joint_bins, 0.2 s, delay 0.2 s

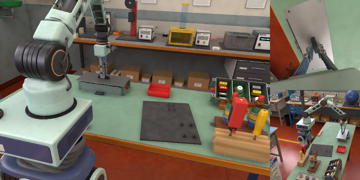R joints 3 49 14 84 -14 50 -74, 600 66 100, -1 0 -100, -100 0 1, 15. Torso joints 445. Base. Camera -426 -371 555, 87 20 -45, 24 -97 3

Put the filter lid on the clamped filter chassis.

127 132 127 125 127 127 128 0 128 128 128 128
